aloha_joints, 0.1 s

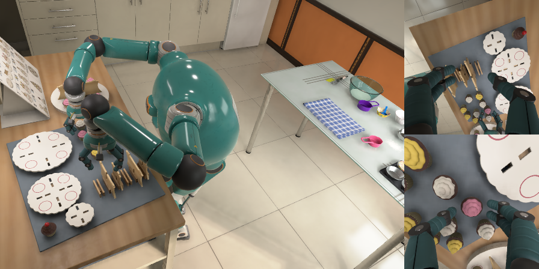R joints 113 33 -76 94 -87 89 -82, 456 41 53, 1 0 -100, 98 -22 1, 55, tips 0 -37 145, 12 36 146, -12 35 147. L joints 120 113 -70 123 -62 104 40, 340 377 221, 0 1 -100, 100 0 0, 59, tips 0 39 146, 12 -38 146, -12 -38 146. Torso joints 413. Base. Camera 244 1020 981, -22 -69 -69, -97 18 13
[2.102, 1.975, -1.228, 2.141, -1.080, 1.821, 0.706, 0.47, 0.000, 0.039, 0.146, 0.012, -0.038, 0.146, -0.012, -0.038, 0.146, 1.978, 0.576, -1.320, 1.637, -1.512, 1.552, -1.437, 0.44, 0.000, -0.037, 0.145, 0.012, 0.036, 0.146, -0.012, 0.035, 0.147, 0.413, 0.000, 0.000, 0.000]

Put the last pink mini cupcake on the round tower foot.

[2.103, 1.975, -1.227, 2.142, -1.080, 1.821, 0.707, 0.47, 0.000, 0.040, 0.146, 0.012, -0.038, 0.146, -0.012, -0.038, 0.146, 1.958, 0.572, -1.334, 1.642, -1.534, 1.532, -1.441, 0.44, 0.000, -0.037, 0.145, 0.012, 0.036, 0.146, -0.012, 0.036, 0.147, 0.413, 0.000, 0.000, 0.000]
